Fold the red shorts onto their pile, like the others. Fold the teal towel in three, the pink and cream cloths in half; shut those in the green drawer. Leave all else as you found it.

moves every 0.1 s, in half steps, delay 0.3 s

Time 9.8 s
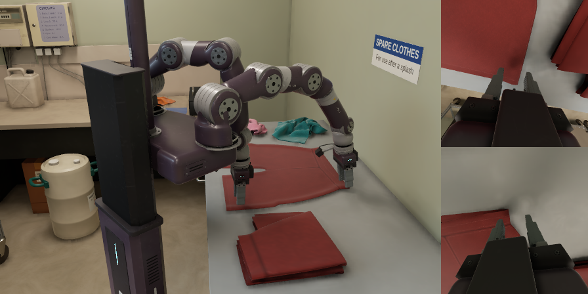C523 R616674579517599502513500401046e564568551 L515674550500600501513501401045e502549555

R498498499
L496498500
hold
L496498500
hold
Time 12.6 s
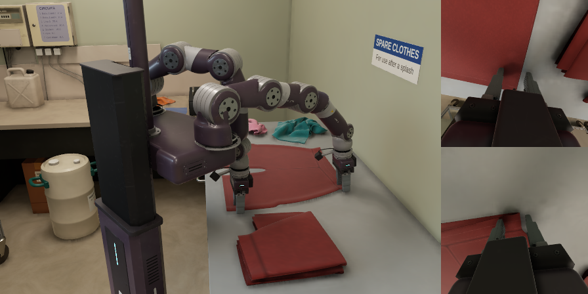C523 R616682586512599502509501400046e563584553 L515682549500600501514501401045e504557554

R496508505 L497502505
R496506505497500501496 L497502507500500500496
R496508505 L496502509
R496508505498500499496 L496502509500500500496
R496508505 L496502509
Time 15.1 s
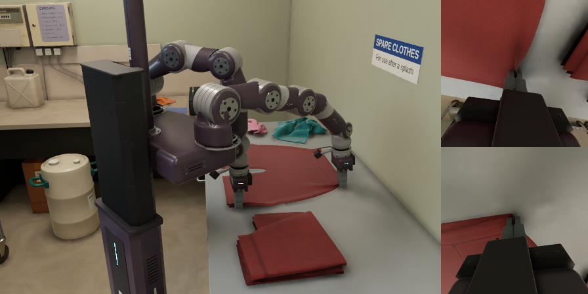C523 R616682589512599501508500400005e562586555 L515682553500600500513500401004e505555556

R497464507500498496500 L493440530498500508500
R497464507500498496500 L494438531499500506500
R498466508500498496500 L495440529499500506500
R498466508500498496500 L497440530
R498468510501498494500 L496442531
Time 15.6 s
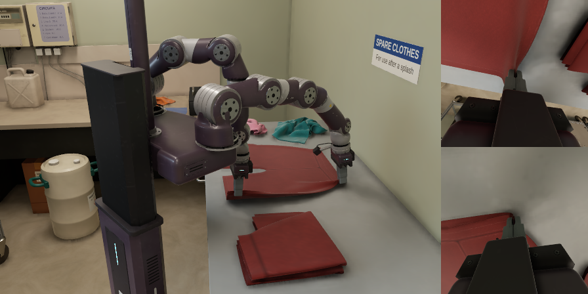C523 R616676590515599502510500400005e562577556 L514669560496600499513500401004e502542564

R497468512501498494500 L494442532501500503500
R497468512501498494500 L494440532
R497468512501498494500 L494440532
R496468514500496496500 L494442532
R496468514500496496500 L494442532
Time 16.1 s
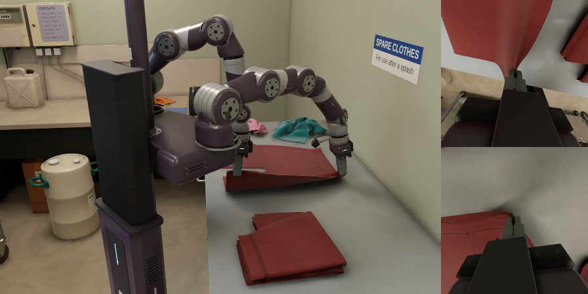C523 R616668593520598503512500401005e560569558 L514653568494600498513499401004e496528572

R495470515501496494500 L495442533503498499500
R496468518501496494500 L495442533503496495500
R496470518501496494500 L496442531502496492500
R499470517501498494500 L494444531503496495500
R498476514500498496500 L494454526502498496500
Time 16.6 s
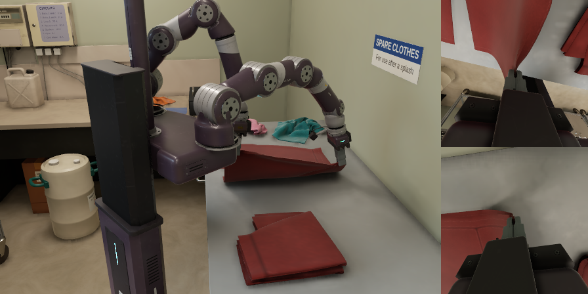C523 R615660597525597504515500401005e558562559 L513638577495600499514500401004e485516579

R499482513 L498466519502498496500
R499490506501498498500 L498482510
hold
hold
hold
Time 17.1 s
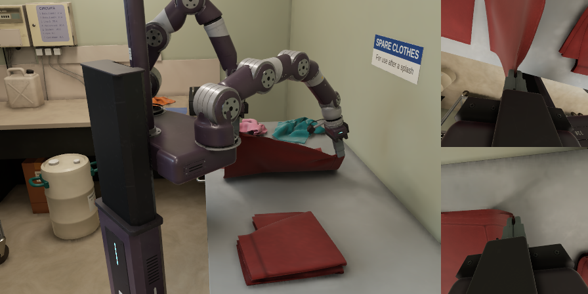C523 R615654601528596505517500401005e556559560 L513626584500600500517500401004e476509582

hold
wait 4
B501501500
B503507498
B508515494
B513525491
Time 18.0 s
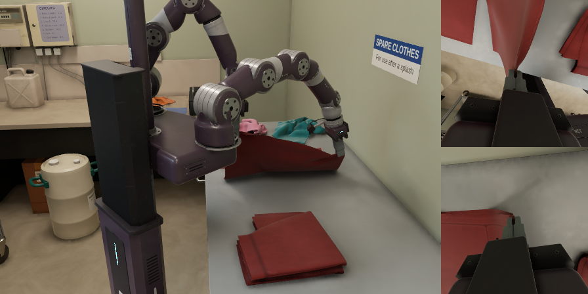C523 R615654601528596505517500402005e556559561 L513626584500600500517500401004e476509582

B517533489
B520541486
B524547483
B528553481
B530556480
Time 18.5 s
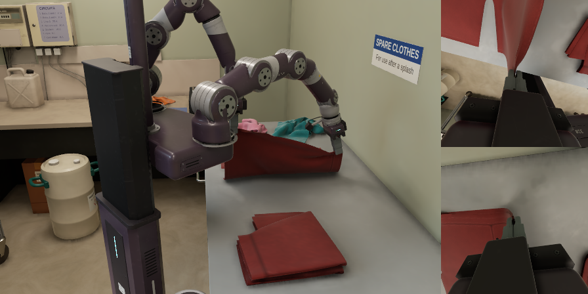C523 R614654610528596504515500401005e553559573 L511626595500600500514500401004e474509597

B531559479
B531561479
B531561479
B531559479
B529556481
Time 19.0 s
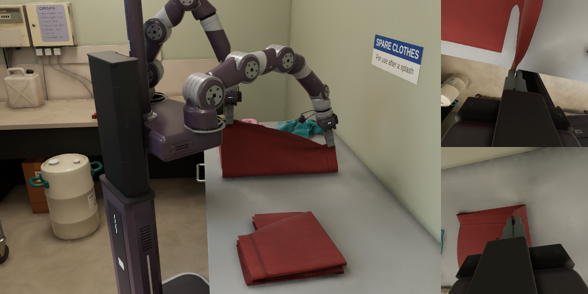C523 R611654633529596502506500400005e548559599 L508626627500600500506500400004e471509629

B526551482
B524545484
B520539486
B516531489
B511522492
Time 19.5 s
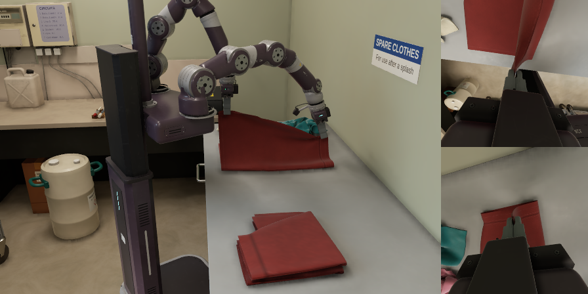C523 R610654652529596500500500400005e545559624 L507626653500600500500500400004e471509659

B507514496
hold
hold
hold
hold
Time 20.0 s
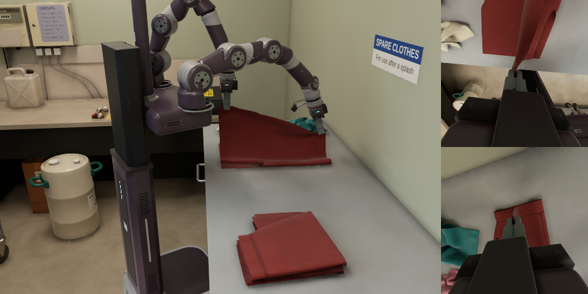C523 R611654662529596499497500400005e544559633 L507626665500600500497500400004e471509671

hold
hold
hold
hold
R498502504 L498506510498500499500
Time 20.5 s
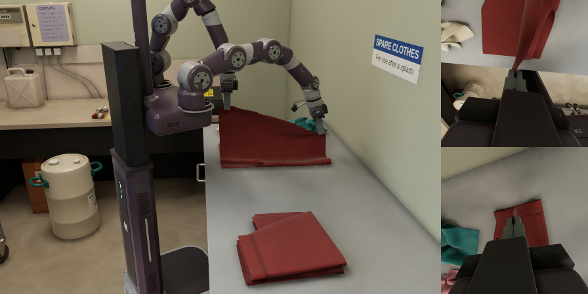C523 R611654661529596499497500400005e545559633 L507626665500600500497500400004e471509670

R498506508 L498516523494500499500
R500512513500498496500 L498528537489500499500
R500514518 L497538543488498501500
R500518518500498496500 L497542545488498501500
R501516516501498494500 L497544543487500499500
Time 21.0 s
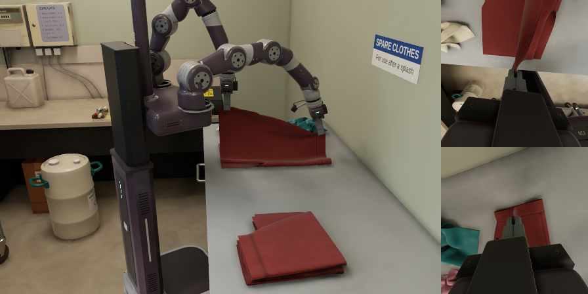C523 R611655662529596499497500400005e544561634 L507629668500600497497497400004e474511674

R499518515501498494500 L497544540487500499500
R499518515500498496500 L497546539487498499500
R499520515500498496500 L498548537487500500500
R500520513500498496500 L498550537487500500500
R499522513498498495500 L497552534487500500500
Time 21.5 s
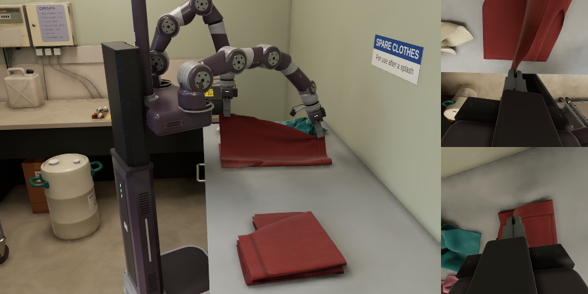C523 R611661667533594500499500400005e544567637 L507642681500599483498483401004e482521686

R499520513 L498554532487500499500
R499522511499500497500 L498554528487500499500
R502522510499498497500 L497556525487500499500
R500524509499498497500 L497558521487500499500
R500524509497498496500 L499558517489498499500
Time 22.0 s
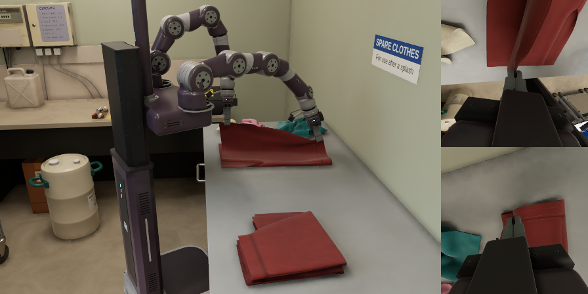C523 R612667671536593499500499400005e543575639 L507655689499596472498472404004e488536699

R499526506498498495500 L498558514489498499500
R499526506 L497558512489500499500
R500520504499498497500 L498548508491500500500
R499514502 L498536504496500500500
L499518502498500499490
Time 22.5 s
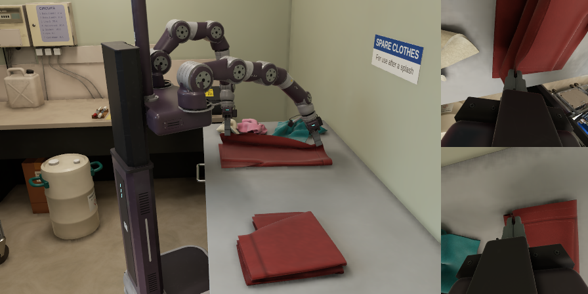C523 R612674673538592498502497400005e542585640 L507672694499592461498461408004e491553709

R499500497 L498504499
hold
hold
hold
hold
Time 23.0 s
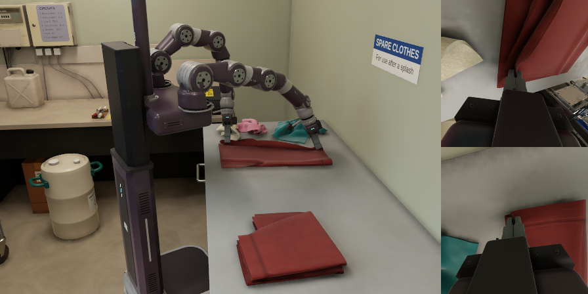C523 R612677674539592498503497400005e541588640 L507678696499591458498458409004e491559711

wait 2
R499492493 L498488490502500501500
R497484488 L498476481504500500500
R496474480 L498462471507500499500
R496468476501500503500 L498450462509500500500
R495466473 L497446459508500502500
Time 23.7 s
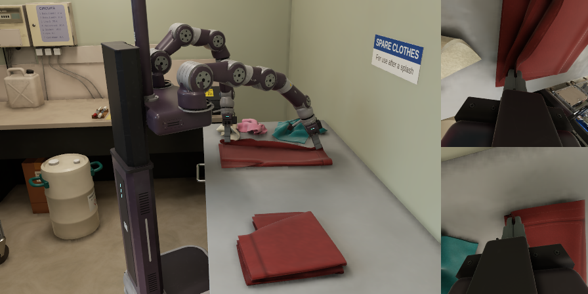C523 R612676673539592498503497400005e542585640 L507676694499591459498459409004e491556709

R496468471501500503500 L498448457508500502500
R498468472501500503500 L500450458509500500500
R498470472 L500450458509498500500
R496470471501500503500 L498452457508498502500
R495472469 L498452457508500502500
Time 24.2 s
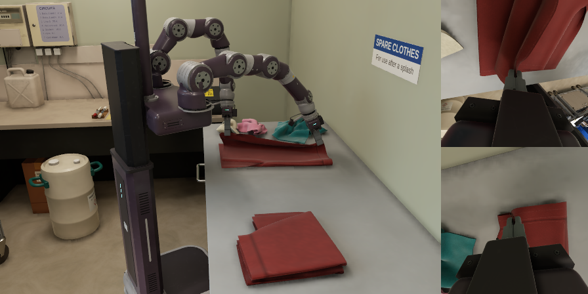C523 R612668666537593499503498400005e544572637 L507662683500595468498468405004e489541696

R497472470501500503500 L499452455509500500500
R497474470 L500454453509500500500
R497476468501500503500 L499454455509500500500
R497476468 L499456455508500502500
R497476468 L500456453508500502500
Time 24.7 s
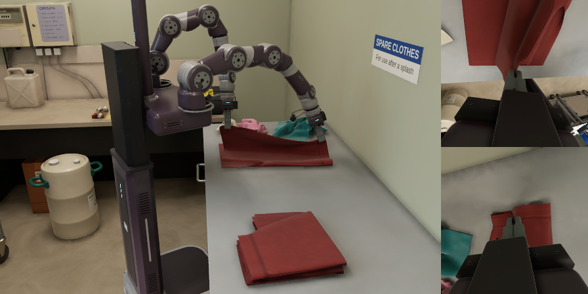C523 R611661658535594500503499400005e545562632 L507648670500597478499478403004e486528683

R497478468501500503500 L500458453509500500500
R497478468 L500458453507498499500
R498478466 L501458452506496501500
R497480463499498502500 L501460452508496502500
R498482462 L501462452508496502500
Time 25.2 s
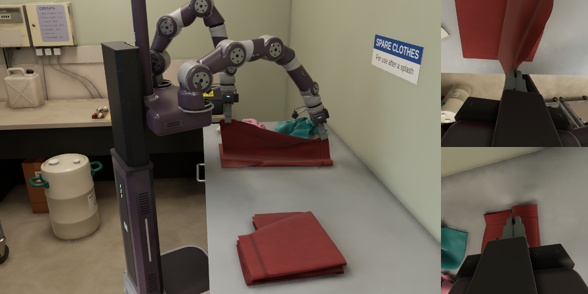C523 R612655649534594502504500400005e546554627 L508637657500599485500485401004e481517671

R500480462 L501462450509496500500
R501482461499498502500 L504460449507498499500
R501482461 L502462448506498501500
R502482459 L502464448506496501500
R500484458499500502500 L503464446508496502500
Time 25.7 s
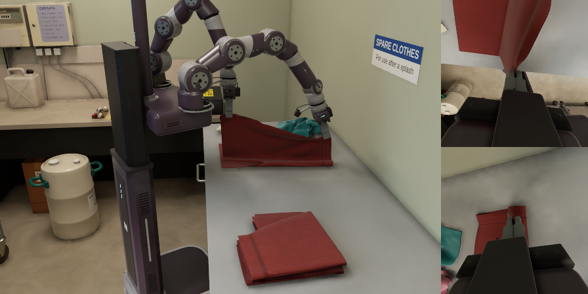C523 R612651639532595502505500400005e546548620 L509627645501600493503493400004e474511662

R499486460499498502500 L505464447506496501500
R501488465 L503472457506498501500
R500492476 L501480470504498500500
R499494488499500502500 L498490486
L497496496
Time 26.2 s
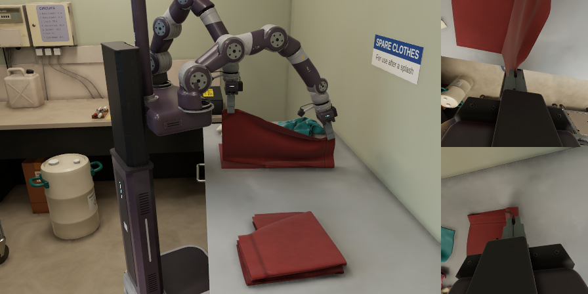C523 R613648628531595502506500400005e547544614 L510618630500600500506500400004e470510655

hold
R497498501
hold
hold
L496498500
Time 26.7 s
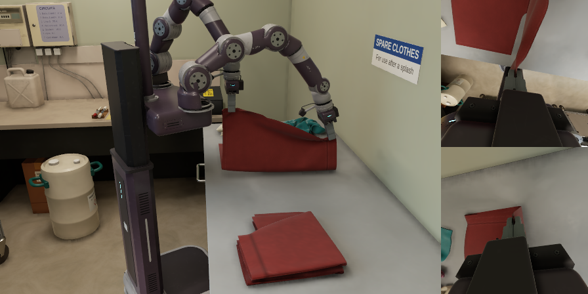C523 R613647627530595502506500400005e547544613 L511617629500600500507500400004e469510654

hold
hold
hold
hold
hold
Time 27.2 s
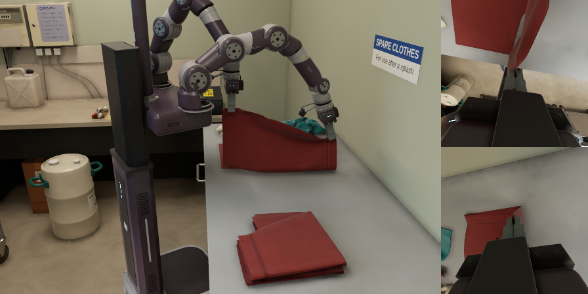C523 R613647627530595502506500400005e547544613 L510617629500600500507500400004e469510654

hold
hold
hold
hold
hold
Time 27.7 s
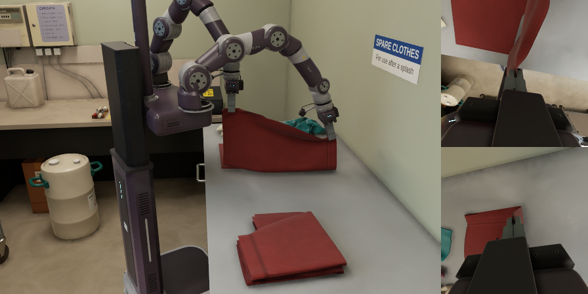C523 R613647627530595502506500400005e547544613 L511617629500600500507500400004e469510654

hold
hold
hold
hold
hold
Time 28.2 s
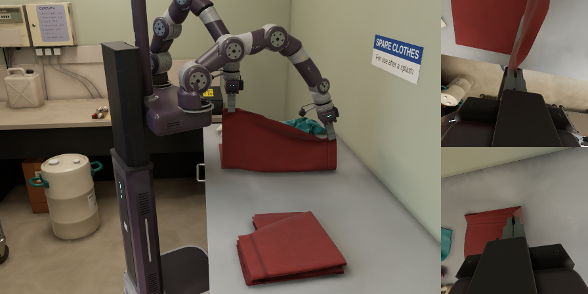C523 R613647627530595502506500400005e547544613 L511617629500600500507500400004e469510654

hold
hold
hold
hold
hold
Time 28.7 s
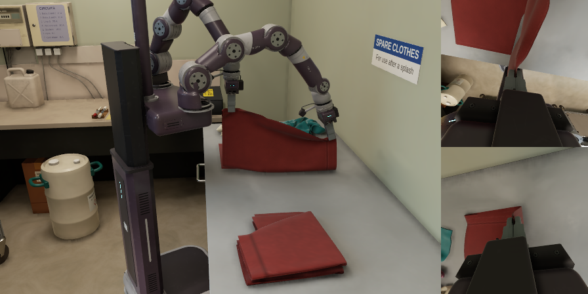C523 R613647627530595502506500400005e547544613 L511617629500600500507500400004e469510654

hold
hold
hold
hold
hold
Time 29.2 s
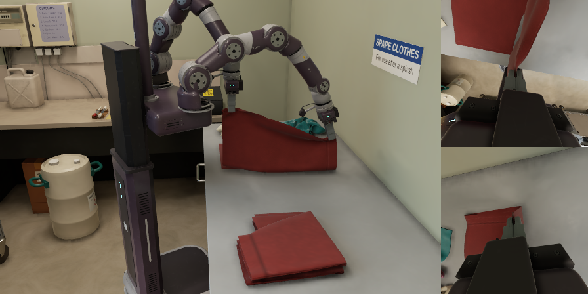C523 R613647627530595502506500400005e547544613 L511617629500600500507500400004e469510654

R497502507 L494508508498500499500
R498508514 L494520517496502498500
R496514522 L494534526494502499500
R496518527 L494542532491502500500
R498520528499500497500 L494544537491502500500
R495520529 L493544539490502498500
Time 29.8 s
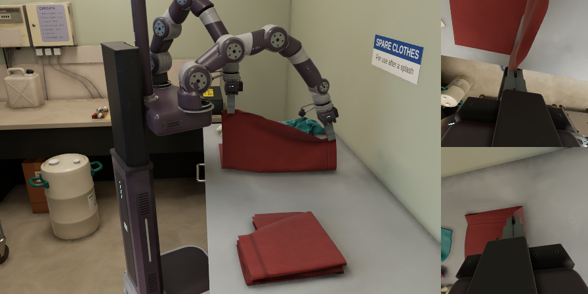C523 R613649630530595502506500400005e547546615 L510622632500600497506497400004e471511655

R495516529499500497500 L493542539490502498500
R496516527499500497500 L493540539487502499500
R496518527499500497500 L492540540487502499500
R496518527499500497500 L493540543489502499500
R494518526499500497500 L493540543489502499500
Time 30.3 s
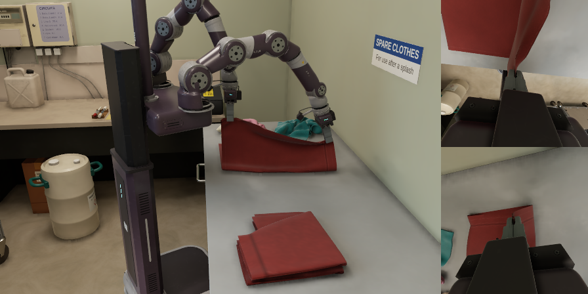C523 R613655636531595501506499400005e547551620 L509633641500599489504489401004e478516660

R496516527499502497500 L494538541487502499500
R494518526 L494538541487500499500
R496516527499500497500 L493538543489500499500
R496516527497500496500 L493536543489502499500
R497516530 L495536544488502497500
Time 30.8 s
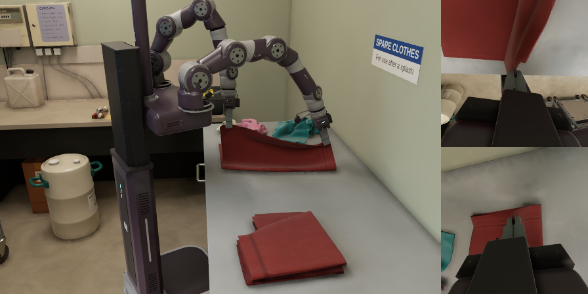C523 R612660643533594500505498400005e547557625 L508644652500597477502477403004e484525670

R495516529499500497500 L495538544490502498500e517542548
R496516527499500497500e498516510 L493538543489502499500e521540550
R496518527 L494538541489502499500
R495518529499502497500 L493538543489500499500
R495516529 L493538543491500500500
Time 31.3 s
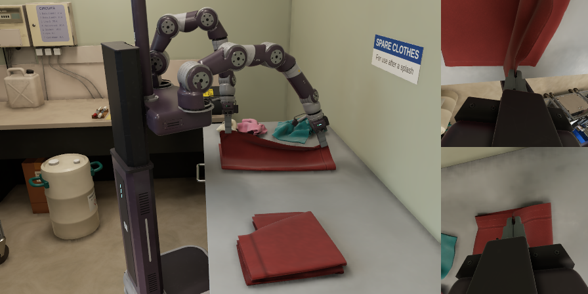C523 R612665651535594498505496400005e546564630 L507655664500595467501467406004e488535683

R495514529500500496500 L493536543491500500500
R497514530500500496500 L495536544492500498500
R496516531 L496534547490500498500
R499516535499500497500 L495532548491502500500
R501516536499500497500 L497532549493502501500
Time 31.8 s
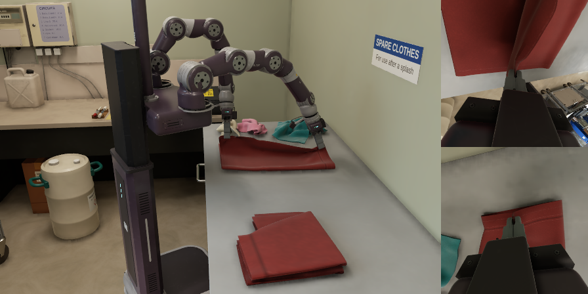C523 R611671660537593497504495400005e545571635 L506667677500590457500457410004e491548697

R504516537500500496500 L497530549496502500500
R505516540 L497526549496502498500
R506510534502500496500 L498520541498502499500
R504506524 L497514530
R501502512 L498506514
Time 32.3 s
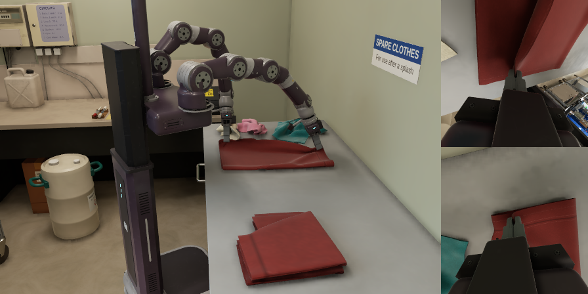C523 R611676669538592496503494400005e542583639 L506675689499587451499451413004e490559711

R499500502 L496500503500500500500
hold
hold
hold
hold
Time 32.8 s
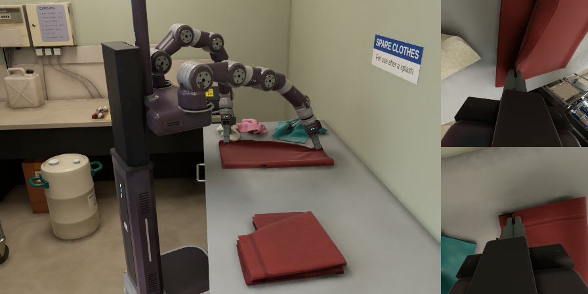C523 R612677673539592497503495400005e541588640 L506678695500587450498450413004e489561714

hold
hold
hold
hold
hold
R501498498500500500525 L499498497499500502526
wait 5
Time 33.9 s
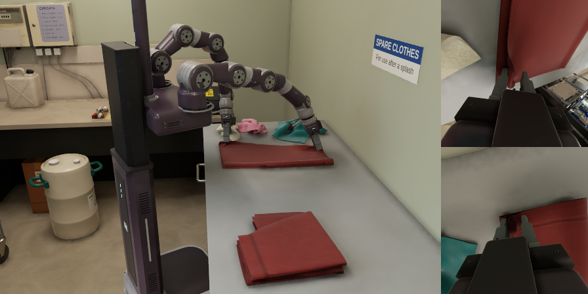C523 R612677674539592497503495400030e541589640 L506678695499586450498450414030e490561714

L498498499
hold
R495498496 L499498497
hold
R497496496
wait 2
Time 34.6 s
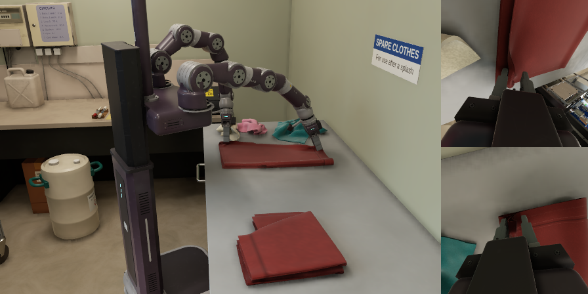C523 R612678673539592497503495400030e541588640 L506678695499586450498450414030e490561714

L499498502
R496492505503500499500 L499492511503500499500
R493484514505500498500 L499484522505500498500
R491474520506500496500 L501472531509500500500
R489468519506500496500 L504464535515500501500
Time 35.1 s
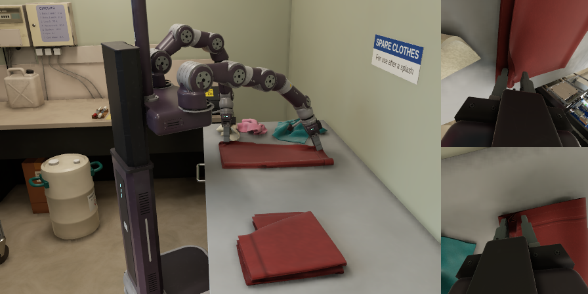C523 R612677674539592498503496400030e541587640 L506677696499587451498451413030e490561714

R487462514 L510454531522498501500
R485460508502500501500 L519448525524498500500
R483462503501500503500 L525452516524494500500
R480468495501502507500 L525460507523490502500
R479470484500502509500 L530466503521488503500
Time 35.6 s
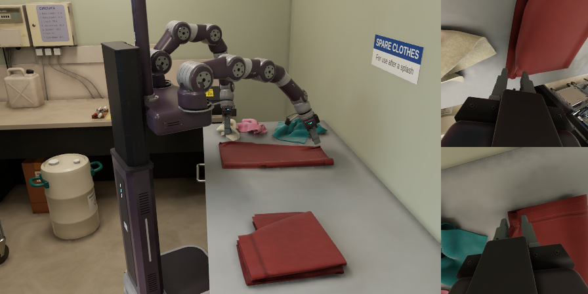C523 R609668678541591501503500400030e540577643 L509666705500594466500466406030e487548712

R478472472499502511500 L532470497521486503500
R474474461499502511500 L534472494521484503500
R470474451499502511500 L536474490521484503500
R467476438499504511500 L541478484521482503500
R470478433499504511500 L542482480521482503500
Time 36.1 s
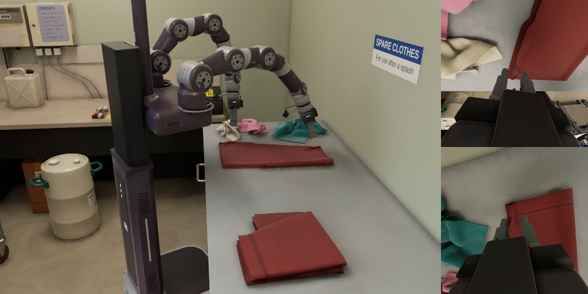C523 R604661673534594501502500400030e540564640 L517658705501599483512483402030e489538703

R473484439500502509500 L536488479517486501500
R479490450498500508500 L526494483512490499500
R487494472 L513496491
L503498499502498501500
hold
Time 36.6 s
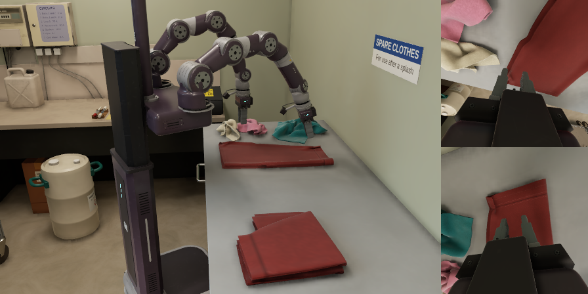C523 R598657658527596500500500400030e541551633 L527654700500600499525499403030e494536693

hold
hold
hold
B502501497
L498498499 B508503486
B517505471
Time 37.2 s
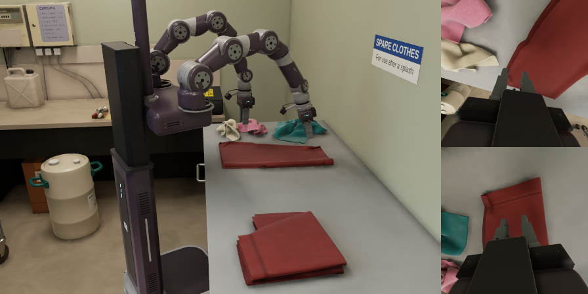C523 R597657657526597500500500400030e541550632 L528654700500600500526500403030e494536692

B526508457
B534510445
B539511435
B542512430
B543512428
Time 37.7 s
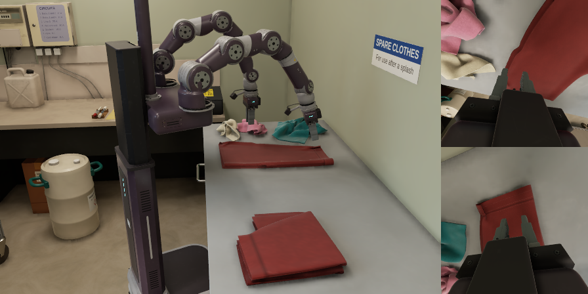C523 R605656648526597497490500401030e548551628 L540654697500600500516500401030e509537693

B543512429
B540511433
B535510441
R496498498 B528508453
B520506467
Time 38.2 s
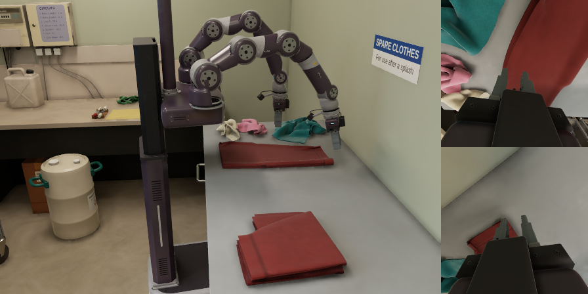C523 R623657620524597491465500406030e562550615 L573654685500600500490500401030e541536688

B511504481
hold
hold
hold
hold
